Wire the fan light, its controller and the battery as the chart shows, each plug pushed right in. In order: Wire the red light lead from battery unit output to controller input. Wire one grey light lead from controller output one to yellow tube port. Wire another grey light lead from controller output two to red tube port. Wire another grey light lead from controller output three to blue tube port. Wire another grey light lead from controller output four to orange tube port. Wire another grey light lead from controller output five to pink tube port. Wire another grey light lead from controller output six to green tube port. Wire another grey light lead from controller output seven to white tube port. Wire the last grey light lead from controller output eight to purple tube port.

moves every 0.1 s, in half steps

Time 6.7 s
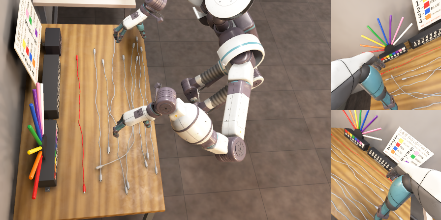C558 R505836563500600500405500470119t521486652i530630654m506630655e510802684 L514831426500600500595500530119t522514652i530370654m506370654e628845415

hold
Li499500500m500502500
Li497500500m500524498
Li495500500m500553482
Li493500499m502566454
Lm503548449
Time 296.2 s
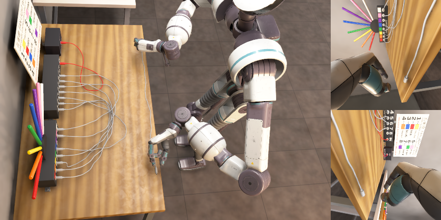C558 R520878596475551582403488479005t522540653i524577655m508555593e595844666 L549879408505549413598513513006t521461653i524423655m508446593e650838377

R513508508502506500500e525520491
hold
R500504500500502500500
R500502500 L500502500
hold
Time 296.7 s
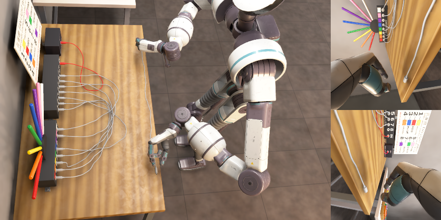C558 R523879598479551584402488483005t522540653i524577655m508555593e599847665 L549880408505549413598513513006t521461653i524423655m508446593e650838377

hold
hold
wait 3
L502496500
L504494501
hold
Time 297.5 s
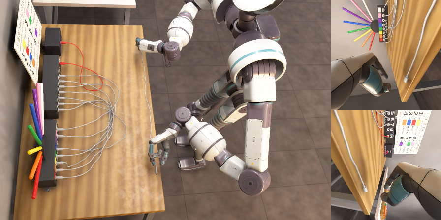C558 R523879598479551584402488483005t522540653i524577655m508555593e599847665 L549879408505549413598513513006t521461653i524423655m508446593e650838377

hold
R500516500t500498500i500502500e517512494 L500516500
R498534500e538526487 L500534500500502500500t500502500i500499499
R500556500500498498500e555538479 L500556500
R500570498e551534478 L500568498t500501500
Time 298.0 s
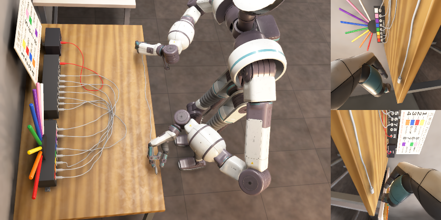C558 R523888598480551584402489483008t522538653i524579655m508555593e606851662 L549888408504549413598513512008t521463653i524422654m508446593e651840378

R502570498 L502568500502502500500
R498554500t500499500 L500554500
R500536500 L500536500
R500518500 L500518500
R500508500
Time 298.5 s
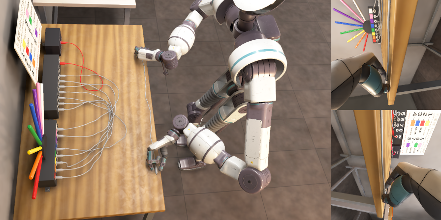C558 R523898598479551584402488483008t518538652i524579655m508555593e610855659 L549897408504549413598513512008t519462653i524422654m508446593e653843381

Rt504499501 L500506500t503501501
Rt504503500i500495499m500500499 Lt504499500i500499500
Rt505511498i502488497m500499496 Lt504494499i501505499m500500498
Rt505517495i503482494 Lt504488497i501510497m501501496
R500506502t505516496i503483495m500500496 Lt505483495i503517495
Rm500500496 Lt505483495m500500496
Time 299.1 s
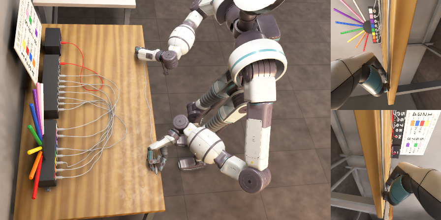C558 R523898598479551584402488483000t520547651i524574653m508554589e610855659 L550898408504549413598514512004t519460652i524424654m509447590e653843381

R502508500m500500496 L498508500m500500496
Rt503510497i503484495m500500496 Lm500500496
Rt503510497m500500496 L496508499m500500496
Rt503511497m500500496
Lm500500496
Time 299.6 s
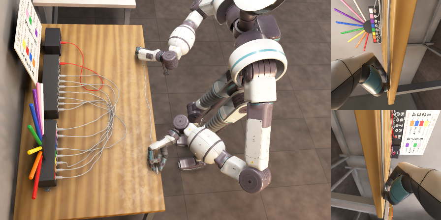C558 R523898598479551584402487483000t519547651i524574654m509554583e611855659 L550897408503549413598514512002t519459652i524427653m509446584e653843381

Ri503483494m500500497
Lm500500497
Ri503482494m500501498 Lm500499498
hold
Lm500498498
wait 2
L496506499t504486496i502509497m500500501
Lt503495498i500502499m500502504
